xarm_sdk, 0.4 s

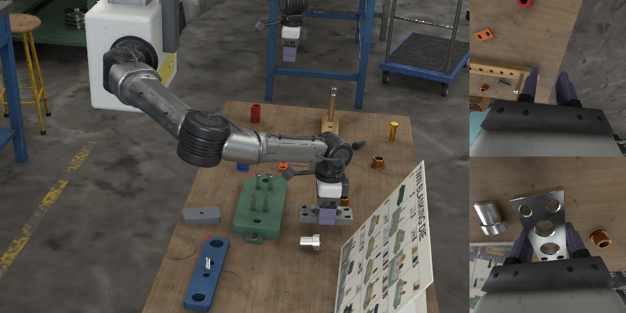R 576 -359 48, 0 0 -100, -10 100 0, 56. L 423 277 208, 0 0 -100, 0 100 0, 34. Base. Camera 547 -1825 1003, -12 87 -49, 99 15 3
right.set_servo_cartesian([576.0, -358.8, 48.0, -180.0, 0.0, -174.4])
right.set_gripper_position(506)
left.set_servo_cartesian([423.0, 277.0, 207.8, -179.8, -0.2, -180.0])
left.set_gripper_position(304)
base.move(0.0, 0.0, 0.0)

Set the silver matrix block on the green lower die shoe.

right.set_servo_cartesian([528.8, -341.9, 98.1, -179.9, 0.0, -144.5])
right.set_gripper_position(416)
left.set_servo_cartesian([423.3, 276.7, 207.4, -179.8, -0.2, -180.0])
base.move(-0.1, 0.0, 0.0)
